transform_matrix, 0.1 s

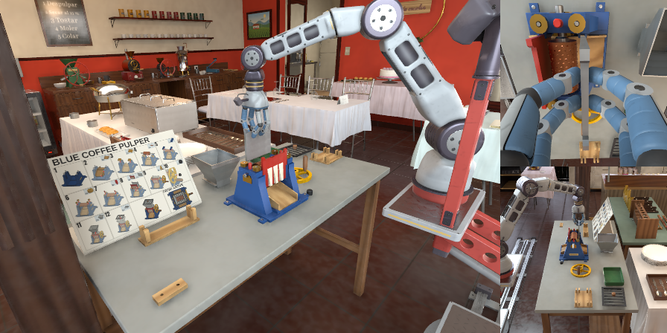R 819 346 265, 2 0 -100, 100 1 2, 2, tips 19 -8 146, 18 10 146, -18 10 146, -18 -8 146. Base. Camera 108 1061 550, 67 -64 -38, -70 -71 -3
matrix: -0.013 1.000 0.017 0.819 1.000 0.013 -0.005 0.346 -0.005 0.017 -1.000 0.265; gripper: 0.002; thumb: 0.019 -0.008 0.146; index: 0.018 0.010 0.146; middle: -0.018 0.010 0.146; ring: -0.018 -0.008 0.146
base: 0.000 0.000 0.000

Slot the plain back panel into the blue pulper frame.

matrix: -0.013 1.000 0.018 0.819 1.000 0.013 -0.005 0.346 -0.005 0.018 -1.000 0.260; gripper: 0.000; thumb: 0.019 0.010 0.137; index: 0.018 -0.016 0.132; middle: -0.018 -0.015 0.132; ring: -0.018 0.017 0.133
